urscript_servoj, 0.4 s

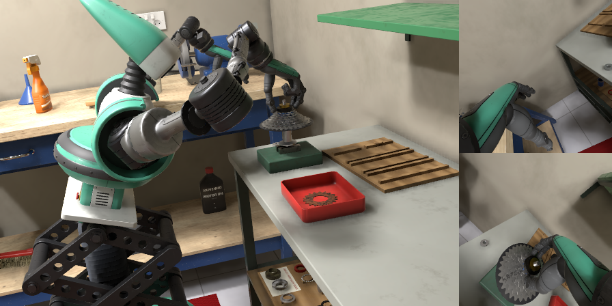R joints 144 51 -91 119 89 -83 59, 510 -104 982, 0 -1 -100, 98 19 0, 48, tips 15 15 124, 24 78 125, 6 78 125, -10 40 66, -21 39 60. L joints 82 83 -21 129 88 -97 42, 453 298 985, 0 -1 -100, -100 0 0, 96, tips 15 12 123, 21 -106 124, 4 -106 125, -13 -107 122, -28 -104 102. Torso joints 91. Base. Camera 109 -1364 1315, 18 93 -32, 97 -22 -12
servoj([2.5090, 0.8884, -1.5868, 2.0780, 1.5494, -1.4410, 1.0277]) # right
rq_move(128) # right
set_thumb([0.015, 0.015, 0.124]) # right
set_index([0.024, 0.078, 0.125]) # right
set_middle([0.006, 0.078, 0.125]) # right
set_ring([-0.010, 0.040, 0.066]) # right
set_little([-0.021, 0.039, 0.060]) # right
servoj([1.4378, 1.4415, -0.3605, 2.2547, 1.5322, -1.7002, 0.7376]) # left
rq_move(0) # left
set_thumb([0.015, 0.012, 0.123]) # left
set_index([0.021, -0.106, 0.124]) # left
set_middle([0.004, -0.106, 0.125]) # left
set_ring([-0.013, -0.107, 0.122]) # left
set_little([-0.028, -0.104, 0.102]) # left
set_torso([0.091])
set_base([0.000, 0.000, 0.0000])

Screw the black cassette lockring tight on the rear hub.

servoj([2.3080, 0.9688, -1.4434, 1.9075, 1.9326, -1.2727, 0.0028]) # right
set_index([0.023, 0.078, 0.126]) # right
set_middle([0.006, 0.079, 0.125]) # right
set_ring([-0.010, 0.041, 0.065]) # right
servoj([1.4373, 1.4412, -0.3612, 2.2547, 1.5309, -1.7001, 0.7373]) # left
set_base([0.000, 0.000, -0.0001])
